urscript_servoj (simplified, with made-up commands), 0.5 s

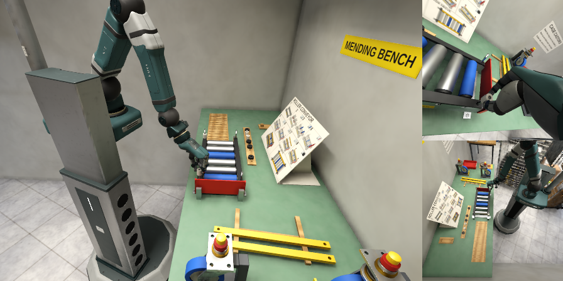R joints 95 29 138 -25 0, 38 -434 122, 0 -2 -100, -9 -100 2, 7, tips 15 31 124, 16 60 126, 7 45 63. Torso joints 750. Base. Camera -548 -728 654, 79 33 -52, 40 -92 2
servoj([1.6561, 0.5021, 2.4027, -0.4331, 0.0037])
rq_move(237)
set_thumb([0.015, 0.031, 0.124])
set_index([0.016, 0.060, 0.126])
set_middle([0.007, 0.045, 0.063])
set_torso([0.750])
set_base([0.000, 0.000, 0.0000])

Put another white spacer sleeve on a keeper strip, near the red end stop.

servoj([1.6556, 0.5990, 2.3823, -0.5095, 0.0041])
rq_move(255)
set_thumb([0.016, 0.039, 0.122])
set_index([0.017, 0.051, 0.123])
set_base([0.000, 0.000, 0.0001])
